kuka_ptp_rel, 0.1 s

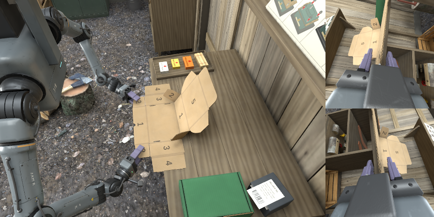R joints -3 50 -62 94 25 35 -56, 359 -147 0, 64 77 1, -1 0 100, 42. L joints 10 55 -83 92 42 33 -45, 358 169 3, 64 -77 1, 1 0 -100, 42. Torso joints 489. Base. Camera 434 -738 989, 4 65 -76, 99 -12 -5

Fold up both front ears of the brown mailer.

R: PTP_REL {A1 0.08, A2 -0.34, A3 0.05, A4 -0.31, A5 0.12, A6 0.12, A7 -0.14}
R: GRIP(2.4)
L: PTP_REL {A1 -0.14, A2 -0.25, A3 0.14, A4 -0.50, A5 0.35, A6 0.54, A7 0.01}
L: GRIP(2.1)
